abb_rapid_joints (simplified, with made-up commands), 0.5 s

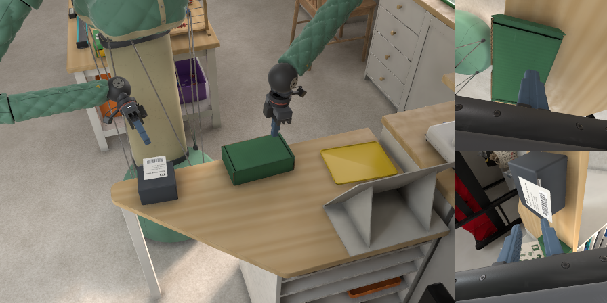R joints 23 53 -94 137 -43 -80 13, 403 -134 136, 87 13 -47, -49 12 -86, 30. L joints 79 57 -113 119 70 -61 -31, 587 252 150, -1 -9 -100, 99 -14 0, 0. Torso joints 819. Camera 1492 -291 1068, -67 28 -69, 42 91 -5
T_ROB_R: MoveAbsJ [22.8,53.1,-94.1,136.7,-43.0,-79.5,13.5], v10, fine, tool0;
T_ROB_R: g_MoveTo 30.0;
T_ROB_L: MoveAbsJ [78.7,56.7,-112.9,119.0,69.9,-60.9,-30.6], v10, fine, tool0;
T_ROB_L: g_MoveTo 0.0;
Set_torso [818.7];

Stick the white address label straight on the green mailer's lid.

T_ROB_R: MoveAbsJ [21.6,52.2,-94.8,133.9,-48.9,-79.6,14.7], v30, fine, tool0;
T_ROB_L: MoveAbsJ [78.7,56.8,-112.9,119.0,69.8,-60.9,-30.6], v10, fine, tool0;
T_ROB_L: g_MoveTo 0.2;
